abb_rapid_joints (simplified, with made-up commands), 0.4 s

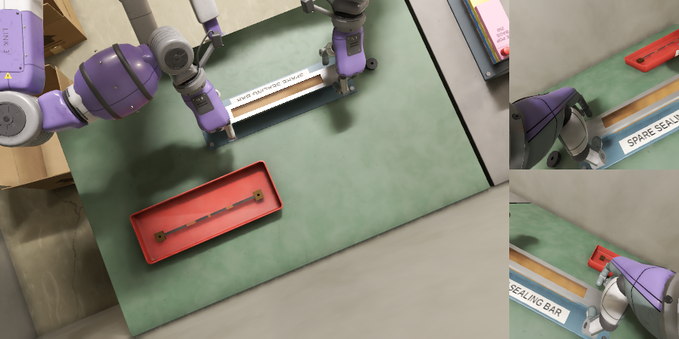R joints 110 29 -92 129 41 -88 104, 441 19 51, 0 17 -98, 100 0 0, 27, tips 16 18 107, 17 75 108, 6 45 63, -10 43 56. L joints 137 87 -120 132 56 -49 60, 442 274 49, 0 -17 -98, -100 0 0, 27, tips 16 -18 107, 16 -74 108, 7 -45 63, -10 -43 56. Torso joints 382. Base. Camera 649 -2 933, -8 4 -100, 38 92 1
T_ROB_R: MoveAbsJ [110.2,29.1,-91.9,128.8,41.0,-88.2,103.8], v10, fine, tool0;
T_ROB_R: g_MoveTo 26.7;
T_ROB_R: Set_thumb [15.9,18.0,106.6];
T_ROB_R: Set_index [17.1,74.5,107.7];
T_ROB_R: Set_middle [6.5,44.8,62.8];
T_ROB_R: Set_ring [-9.7,42.8,55.9];
T_ROB_L: MoveAbsJ [137.0,87.3,-119.6,131.9,56.5,-49.3,59.8], v10, fine, tool0;
T_ROB_L: g_MoveTo 26.9;
T_ROB_L: Set_thumb [16.1,-17.7,106.8];
T_ROB_L: Set_index [16.5,-74.2,108.2];
T_ROB_L: Set_middle [6.5,-44.9,62.7];
T_ROB_L: Set_ring [-9.9,-42.8,55.6];
Set_torso [382.2];
Set_base [0.0,0.0,0.0];

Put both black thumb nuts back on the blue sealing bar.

T_ROB_R: MoveAbsJ [114.2,29.0,-89.0,129.6,46.8,-89.9,103.3], v100, fine, tool0;
T_ROB_R: g_MoveTo 31.9;
T_ROB_R: Set_thumb [15.8,14.5,107.6];
T_ROB_R: Set_index [16.2,79.2,107.6];
T_ROB_R: Set_middle [6.5,44.2,72.3];
T_ROB_R: Set_ring [-9.7,40.8,64.4];
T_ROB_L: MoveAbsJ [140.5,88.3,-115.7,132.9,63.3,-54.2,56.2], v100, fine, tool0;
T_ROB_L: g_MoveTo 31.3;
T_ROB_L: Set_thumb [15.5,-15.6,107.8];
T_ROB_L: Set_index [15.5,-78.9,108.1];
T_ROB_L: Set_middle [6.6,-43.6,72.8];
T_ROB_L: Set_ring [-9.9,-40.8,63.7];
Set_base [-0.1,0.1,0.0];
